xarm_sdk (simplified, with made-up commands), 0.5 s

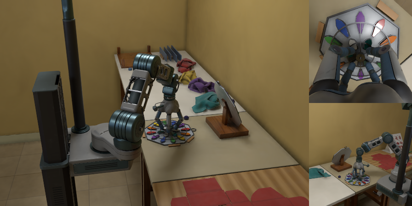R 390 199 38, 0 0 -100, 27 96 0, 51, tips 0 -35 159, 35 0 159, 0 35 159, -35 0 159. Base. Camera 20 -1304 884, 17 89 -42, 98 -19 0
arm.set_servo_cartesian([390.3, 198.9, 38.4, 179.8, -0.1, 164.5])
arm.set_gripper_position(270)
arm.move_thumb(0.0, -35.2, 158.8)
arm.move_index(34.6, 0.0, 158.7)
arm.move_middle(0.0, 34.8, 158.6)
arm.move_ring(-35.4, 0.0, 158.7)
base.move(0.0, 0.0, 0.0)

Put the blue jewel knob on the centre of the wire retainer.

arm.set_servo_cartesian([396.7, 205.1, 52.2, 179.8, -0.1, 168.0])
arm.set_gripper_position(237)
arm.move_thumb(0.0, -32.0, 157.8)
arm.move_index(31.9, 0.0, 157.8)
arm.move_middle(0.0, 32.4, 158.1)
arm.move_ring(-32.4, 0.0, 157.7)
base.move(0.1, 0.0, 0.0)
